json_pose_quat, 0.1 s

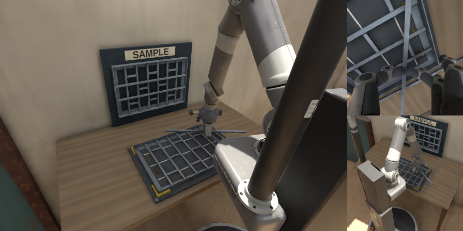R 483 54 67, 16 -5 -99, 96 -21 17, 3, tips 0 -15 157, 30 95 176, 0 11 160, -30 95 176. Base. Camera -283 420 680, 82 -20 -53, -21 -98 3
{"arm": {"position": [0.483, 0.054, 0.067], "rotation": [0.070, 0.776, 0.625, 0.049], "gripper": 0.003, "thumb": [0.000, -0.015, 0.157], "index": [0.030, 0.095, 0.176], "middle": [0.000, 0.011, 0.160], "ring": [-0.030, 0.095, 0.176]}, "base": [0.000, 0.000, 0.000]}

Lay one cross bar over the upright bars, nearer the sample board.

{"arm": {"position": [0.464, 0.110, 0.068], "rotation": [0.068, 0.708, 0.700, 0.065], "gripper": 0.000, "thumb": [0.000, -0.002, 0.149], "index": [0.030, 0.094, 0.177], "middle": [0.000, -0.011, 0.144], "ring": [-0.030, 0.094, 0.176]}, "base": [0.000, 0.000, -0.001]}
